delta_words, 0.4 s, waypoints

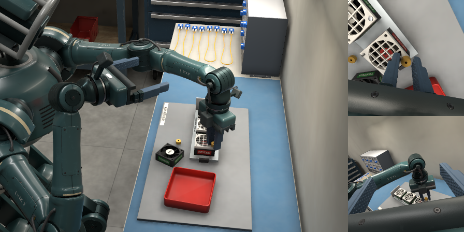R -47 560 963, 79 7 61, 60 8 -79, 110. L 134 849 1078, 0 100 1, 54 1 -84, 22. Base. Camera 917, 1 58 82, 100 -2 0

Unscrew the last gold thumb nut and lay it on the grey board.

L right 0 cw 51 B500500500
